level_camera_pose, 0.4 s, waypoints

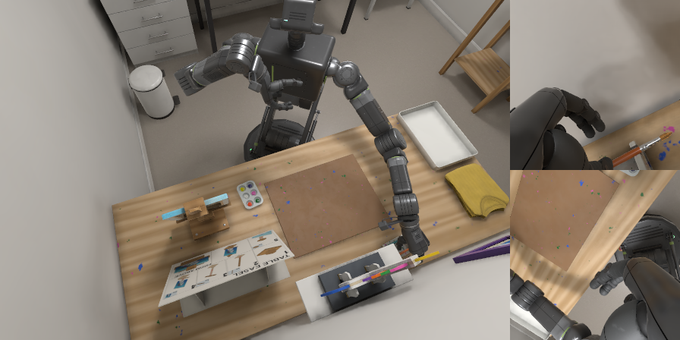R 118 707 603, 95 28 15, -25 95 -19, 72, tips 15 3 124, 24 90 126, 6 90 125, -10 41 66, -21 40 59. L 547 1067 164, 7 98 -17, -45 19 87, 31, tips 15 -24 124, 24 -69 126, 7 -70 125, -10 -40 66, -22 -40 60. Base. Camera 1145, -1 90 43, 100 1 0
R530677401595528515475595481072t500500500i500500500m500500500r500500500l500500500 L637767291507598483455519587031t500500500i500500500m500500500r500500500l500500500 B500500500

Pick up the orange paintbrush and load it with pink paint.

R530677401595528515475595481073t500499500 L637769291508598482455519587030t500499500i500501500l501500499
